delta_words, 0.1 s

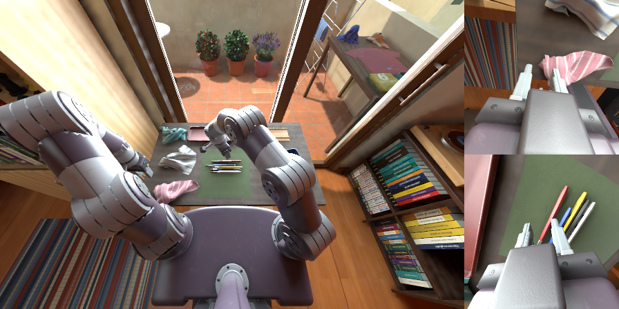R -34 708 455, 19 98 10, 57 -3 -82, 36. L -393 639 303, -1 100 0, 100 1 -5, 36. Base. Head 0 57. Camera 767, 0 84 54, 100 0 0

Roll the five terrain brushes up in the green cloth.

R right 6 up 3 away 5 tipnear 1 ccw 9 tipleft 1 L right 17 away 14 cw 5 tipright 1 E499500
